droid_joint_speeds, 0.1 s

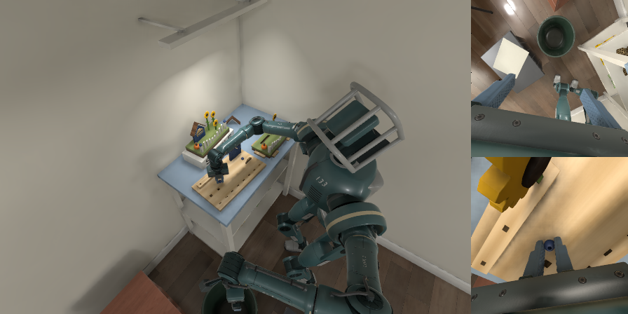R joints 71 41 -78 83 -104 88 -55, 522 -232 36, -1 0 -100, -99 -11 1, 17. L joints -38 129 37 96 119 -81 28, 459 341 239, 0 0 -100, 0 -100 0, 110. Torso joints 409. Base. Camera 427 508 1060, 0 -66 -75, -100 7 -6

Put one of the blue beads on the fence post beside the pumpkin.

[0.13, 0.25, 0.10, 0.38, 0.14, 0.23, 0.16, 1.00, 0.00, 0.00, 0.00, 0.00, 0.00, 0.00, 0.00, 0.00, 0.000, 0.000, 0.000, 0.00]
